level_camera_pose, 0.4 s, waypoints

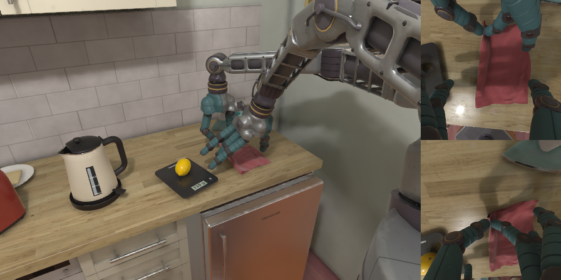R 19 589 1082, 0 100 1, 93 0 36, 0, tips 0 -16 232, 37 124 232, 0 11 235, -37 124 232. L 112 586 951, -23 93 30, 88 7 47, 202, tips 0 120 232, 37 -164 207, 0 -117 234, -37 -164 206. Camera 640, -1 48 88, 100 3 0
R505647520500600501593500536000t500500500i500500500m500500500r500500500 L528647488477593530588507547202t500500500i500500500m500500500r500500500

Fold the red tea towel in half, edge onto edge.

Rt500524489m500465481 L528648488r500500501
